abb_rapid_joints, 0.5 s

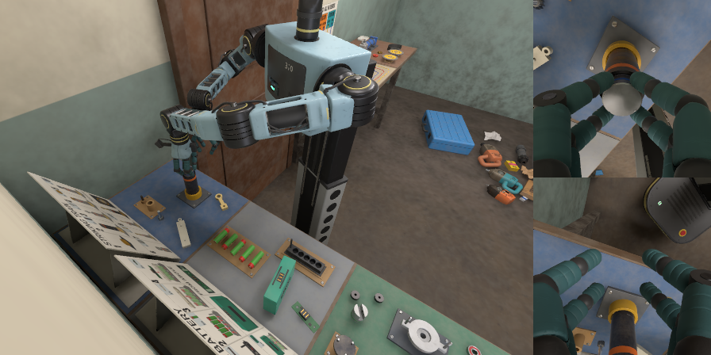R joints -7 59 -23 132 -133 91 91, 306 -262 984, 0 0 -100, -72 70 0, 36, tips 19 -26 131, 19 26 131, -19 26 131, -19 -26 131. L joints 80 -17 -109 57 -89 71 -49, 421 -144 1003, -1 0 -100, -57 -82 0, 13, tips 19 14 131, 19 -15 131, -19 -16 131, -19 16 131. Torso joints 886. Base. Camera 537 637 1675, -36 -63 -69, -88 48 2
T_ROB_R: MoveAbsJ [-6.7,59.4,-23.4,132.2,-132.6,90.5,91.0], vmax, fine, tool0;
T_ROB_R: g_MoveTo 35.6;
T_ROB_R: Set_thumb [19.0,-25.9,131.2];
T_ROB_R: Set_index [18.6,25.9,131.0];
T_ROB_R: Set_middle [-18.6,25.8,131.4];
T_ROB_R: Set_ring [-18.6,-26.1,131.0];
T_ROB_L: MoveAbsJ [80.3,-17.1,-109.2,56.7,-88.7,71.2,-49.4], vmax, fine, tool0;
T_ROB_L: g_MoveTo 13.3;
T_ROB_L: Set_thumb [18.8,14.5,130.8];
T_ROB_L: Set_index [18.6,-15.0,130.7];
T_ROB_L: Set_middle [-18.6,-15.6,130.7];
T_ROB_L: Set_ring [-18.6,15.8,130.5];
Set_torso [885.6];
Set_base [0.0,0.0,0.0];

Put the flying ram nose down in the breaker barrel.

T_ROB_R: g_MoveTo 35.7;
T_ROB_R: Set_thumb [19.0,-25.1,131.1];
T_ROB_R: Set_index [18.6,26.0,131.0];
T_ROB_R: Set_middle [-18.6,25.9,131.4];
T_ROB_R: Set_ring [-18.6,-26.3,131.0];
T_ROB_L: MoveAbsJ [80.1,-17.1,-109.4,56.6,-88.8,71.0,-49.4], vmax, fine, tool0;
T_ROB_L: g_MoveTo 20.6;
T_ROB_L: Set_thumb [19.2,18.9,130.9];
T_ROB_L: Set_index [18.6,-19.6,130.9];
T_ROB_L: Set_middle [-18.6,-20.0,131.0];
T_ROB_L: Set_ring [-18.6,20.5,130.8];
Set_base [0.1,-0.1,0.0];
